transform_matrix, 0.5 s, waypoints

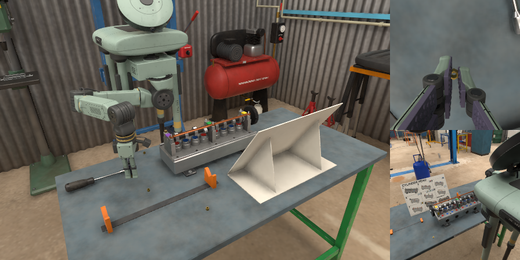R 559 -282 57, 0 0 -100, -90 44 0, 7. Base. Camera 1372 -467 652, -77 44 -47, 51 86 -3
matrix: -0.438 -0.899 0.004 0.559 -0.899 0.438 -0.003 -0.282 0.001 -0.005 -1.000 0.057; gripper: 0.007
base: 0.000 0.000 0.000

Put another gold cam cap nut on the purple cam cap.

matrix: 0.213 -0.977 -0.002 0.560 -0.977 -0.213 -0.003 -0.239 0.002 0.003 -1.000 0.124; gripper: 0.005
